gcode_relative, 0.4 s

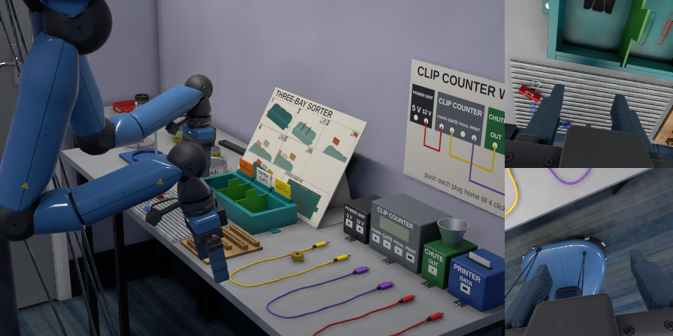R 302 -235 139, 21 0 -98, 0 -100 0, 94. L 453 361 109, -3 -1 -100, 19 -98 0, 57. Base. Camera -109 -1547 851, 33 88 -35, 94 -35 0

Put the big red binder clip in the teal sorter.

T2 G91 G1 X-20.5 Y15.3 Z0.9 A0.3 B-1.7 C0.0 S70.3
